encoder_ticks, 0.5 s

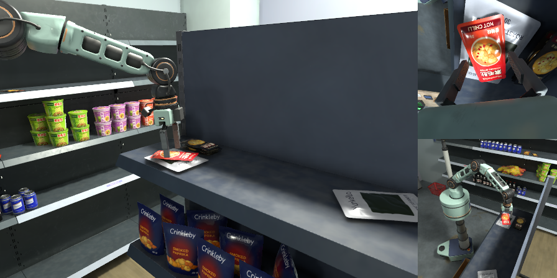R joints 36 47 -24 69 15 64 39, 467 -528 40, -1 -8 -100, 99 -14 0, 76. Torso joints 486. Camera -340 -740 322, 95 12 -29, 12 -99 -2
2461,2578,1779,2832,2219,2779,2496,76,486

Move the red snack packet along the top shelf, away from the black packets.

2463,2590,1782,2841,2223,2759,2493,76,486
